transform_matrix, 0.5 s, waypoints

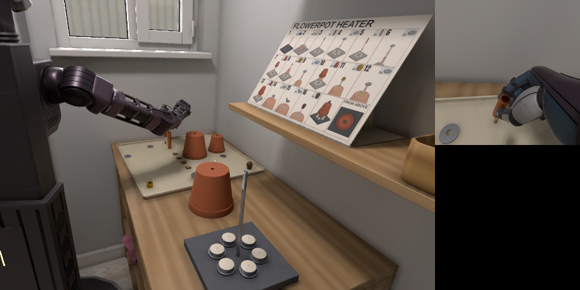R 592 -381 867, 7 49 -87, 99 -13 0, 9, tips 12 28 105, 21 51 106, 5 50 105, -8 36 47, -18 35 43. Base. Camera -762 -467 1319, 92 -13 -37, -12 -99 5
matrix: 0.114 0.991 0.070 0.592 0.863 -0.134 0.487 -0.381 0.492 0.005 -0.870 0.867; gripper: 0.009; thumb: 0.012 0.028 0.105; index: 0.021 0.051 0.106; middle: 0.005 0.050 0.105; ring: -0.008 0.036 0.047; little: -0.018 0.035 0.043
base: 0.000 0.000 0.000

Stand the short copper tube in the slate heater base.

matrix: 0.114 0.991 0.069 0.592 0.863 -0.133 0.487 -0.380 0.492 0.004 -0.870 0.995; gripper: 0.000; thumb: 0.016 0.046 0.098; index: 0.018 0.038 0.101; middle: 0.005 0.044 0.102; ring: -0.008 0.035 0.047; little: -0.018 0.034 0.044
